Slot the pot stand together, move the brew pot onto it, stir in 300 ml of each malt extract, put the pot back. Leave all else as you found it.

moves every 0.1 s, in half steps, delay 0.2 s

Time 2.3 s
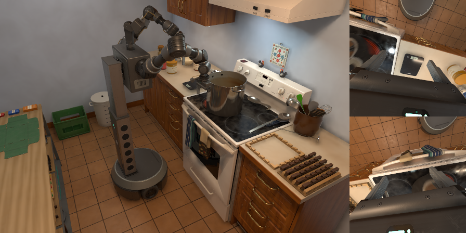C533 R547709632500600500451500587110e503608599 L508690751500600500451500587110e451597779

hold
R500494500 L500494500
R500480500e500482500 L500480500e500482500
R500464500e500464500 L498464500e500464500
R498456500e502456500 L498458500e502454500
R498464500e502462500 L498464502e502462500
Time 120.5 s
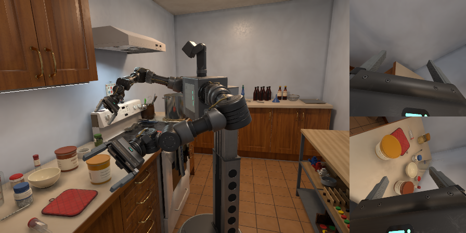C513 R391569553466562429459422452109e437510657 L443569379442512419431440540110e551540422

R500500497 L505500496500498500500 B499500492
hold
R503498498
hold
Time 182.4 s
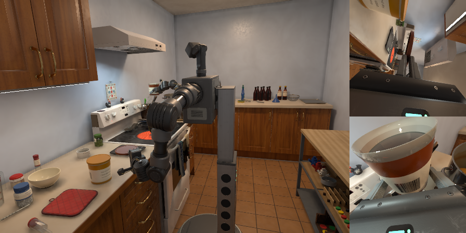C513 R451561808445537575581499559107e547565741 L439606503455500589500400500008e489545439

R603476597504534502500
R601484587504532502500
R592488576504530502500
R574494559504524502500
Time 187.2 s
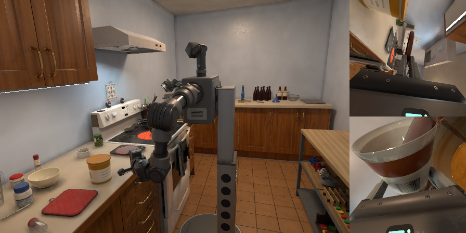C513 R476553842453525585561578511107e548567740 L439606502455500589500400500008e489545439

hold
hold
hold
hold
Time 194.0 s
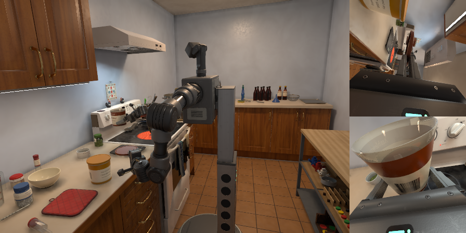C513 R391600647410539519520499598107e491581697 L439606502455500589500400500008e489545439

R530544357500454503500
R539542356500454503500
R546538358500454503500
R552534356500454503500
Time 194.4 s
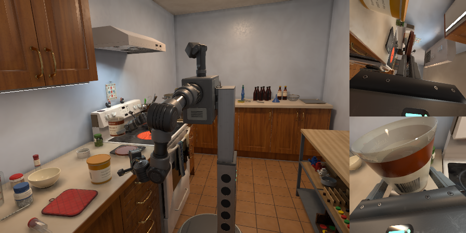C513 R394611618408538490489499599107e488584689 L439606502455500589500400500008e489545439

R556532358498458501500
R560528360498462501500
R564526362498462501500
R565526366500464503500
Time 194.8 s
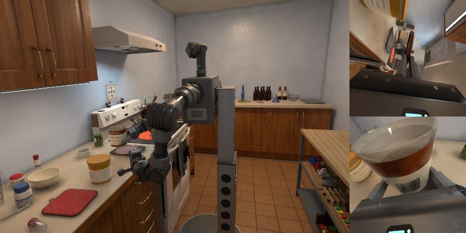C513 R404619588416539463459499591107e486587679 L439606501455500589500400500008e489545439

R562528373498470501500
R554530392498476501500
R544534412497482502500
R527540450497490502500
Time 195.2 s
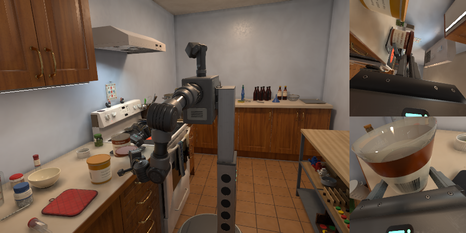C513 R416626561427539444439499579107e484590665 L439606501455500589500400500008e489545439

R516544478 L501498504
R506536498 L496498515
R503528500 L491500532
R501520502498500501500 L481502552
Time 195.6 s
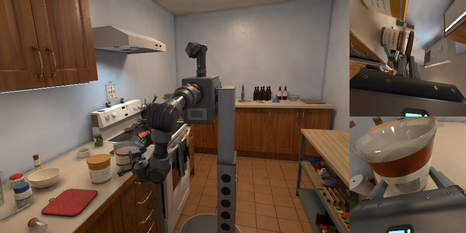C513 R420636552430539439434499575107e486594656 L439606502455500589500400500008e489545439

R504516502 L473506570
R501506502 L463506588
L462508596
L463506593e460526520
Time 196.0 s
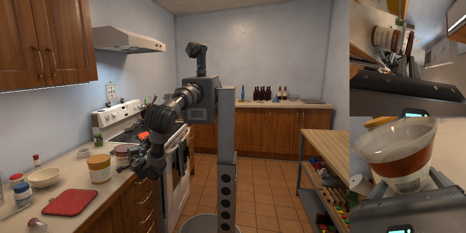C513 R420640551430538439434499575107e488597654 L435607513455499589500400499008e487547440

L467506582
L474504562
L484504542
L493502520
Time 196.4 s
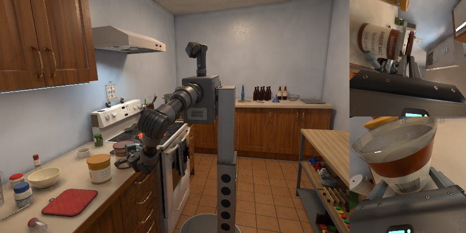C513 R420640551430538439434500575107e488597653 L428608530455499589500400499008e479553444

hold
hold
hold
hold
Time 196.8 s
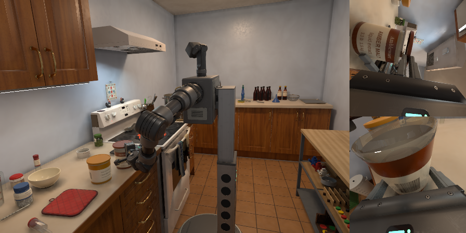C513 R420640551430538439434500575107e488597653 L426609535455500589500400500008e476555446

L498498501
L498498504
L499498506
hold
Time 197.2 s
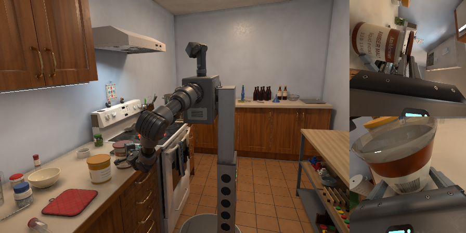C513 R420640551430538439434500575107e488597653 L426609535455500589500400500008e476555446

hold
hold
L499508506498500501500
L498518511
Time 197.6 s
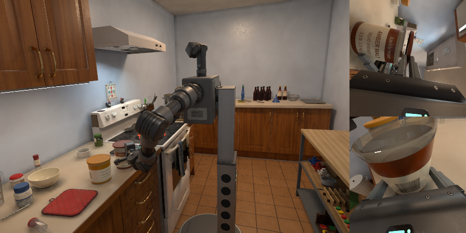C513 R420640551430538439434500575107e488597653 L426609536455500589500400500008e476555446

L498522514
L497518510
L499516506
L500514503
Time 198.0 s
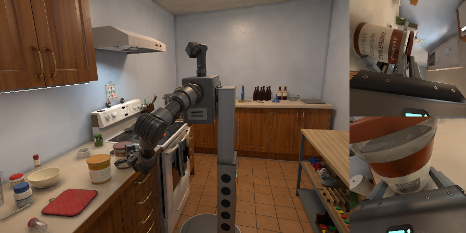C513 R420640551430538439434500575107e488597653 L425612538455500589500400500008e475558447

L498510504
L498504504500500500524
L500500503
hold
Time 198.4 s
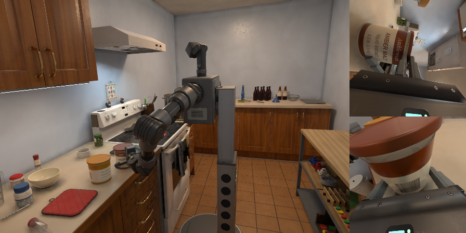C513 R420640552430537439434500575107e488597653 L425615538455500589500400500008e474560449

hold
hold
hold
hold
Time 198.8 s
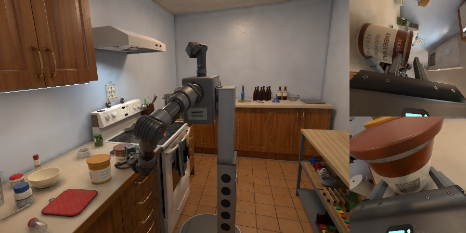C513 R420640552430537439434500575107e488597653 L425615538455500589500400500032e473560449

hold
L500500500
L506496491500500500497
L510488483498500501486
